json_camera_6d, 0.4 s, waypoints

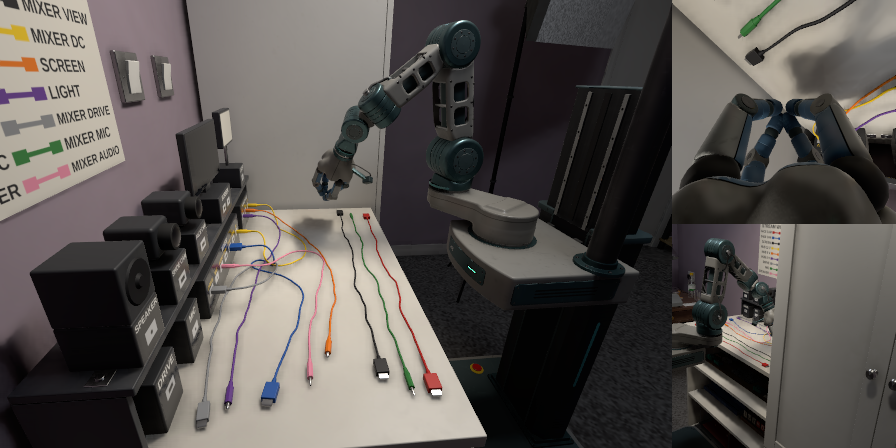R -33 -99 1047, -32 57 75, -92 -1 -39, 4, tips 0 -16 158, 17 0 158, 0 7 157, -9 0 158. Base. Camera 430, 1 -92 -40
{"arm": {"position": [-0.033, -0.099, 1.047], "rotation": [0.216, 0.819, -0.531, -0.922, -0.008, -0.388], "gripper": 0.004, "thumb": [0.000, -0.016, 0.158], "index": [0.017, 0.000, 0.158], "middle": [0.000, 0.007, 0.157], "ring": [-0.009, 0.000, 0.158]}, "base": [0.000, 0.000, 0.000]}

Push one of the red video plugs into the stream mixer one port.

{"arm": {"position": [0.065, -0.100, 1.058], "rotation": [0.003, 0.900, -0.437, -0.994, -0.044, -0.099], "gripper": 0.000, "thumb": [0.000, -0.016, 0.157], "index": [0.016, 0.000, 0.158], "middle": [0.000, -0.026, 0.132], "ring": [0.026, 0.000, 0.132]}, "base": [0.000, 0.000, 0.000]}
